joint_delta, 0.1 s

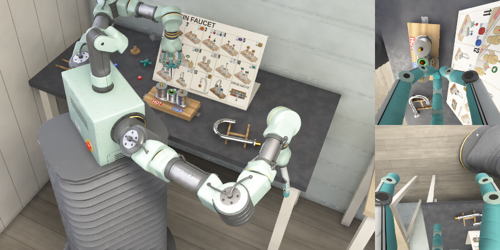R joints 128 78 -108 108 -126 134 72, 376 -455 1107, 0 0 -100, 0 100 0, 142, tips 0 -82 147, 71 41 147, -71 41 147. L joints 102 56 -94 114 -119 113 87, 443 282 1029, 1 1 -100, 42 91 1, 11, tips 0 13 146, 12 -7 147, -12 -7 146. Torso joints 382. Base. Camera -341 -1050 2205, 39 59 -71, 85 -52 3

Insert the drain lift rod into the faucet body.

R501501500501500501500500t500500500 L478458516508498489556489t500493496i490506494m510505494 B500500500
